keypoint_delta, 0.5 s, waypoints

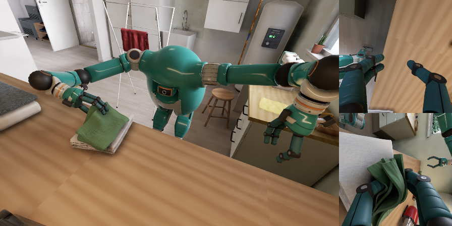R -241 390 502, 87 48 -7, 47 -87 -14, 4, tips 0 -12 145, 12 8 147, -12 10 146. L 343 328 301, 0 100 0, -14 0 -99, 50, tips 0 34 146, 12 -33 147, -12 -33 146. Camera 483, 5 60 80, 100 -8 0

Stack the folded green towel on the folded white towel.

R498510532501497499497505505t500532480i500472484m500474486 L500500500500500496501500505i500500500m500500500
